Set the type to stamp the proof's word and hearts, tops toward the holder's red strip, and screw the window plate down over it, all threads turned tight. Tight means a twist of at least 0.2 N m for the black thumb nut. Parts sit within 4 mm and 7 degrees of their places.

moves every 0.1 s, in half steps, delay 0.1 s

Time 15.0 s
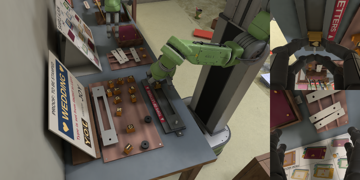C546 R478622470500600500498500400126t518426647i518574647m482574647r482426647e550578489 L527648406487589543404500472016t518515646i518483646m482495642r482505642e607604403

L504504501
L501504503
hold
L501500503
hold
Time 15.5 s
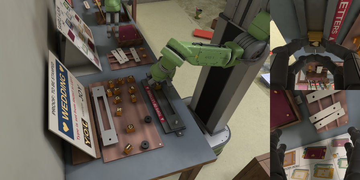C546 R478622470500600500498500400126t518426647i518574647m482574647r482426647e550578489 L527649406487589543404500472016t518516646i518483646m482495642r482505642e607605403

hold
hold
L503500499t500491497i500515495m500508497r500492497
L501502498t500501500i500501500m500501500r500499500
Li500499500m500499500r500501500
Lt500501499i500499499m500499499r500501499
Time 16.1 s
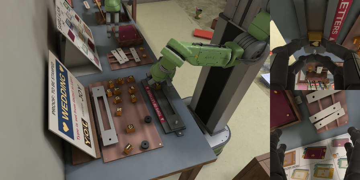C546 R478622470500600500498500400126t518426647i518574647m482574647r482426647e550578489 L527650406487589543404500471019t518517647i518482647m482493643r482506643e607605403

L502498501t500501499i500498499m500498499r500502499
L502496501t500502500i500498500m500498500r500502500
L502486501t500504500i500496500m500497500r500503500
L502474501500498500500t500503500i500498500m500493501r500507501
L496468499499490497500t500501500m500491502r500510502
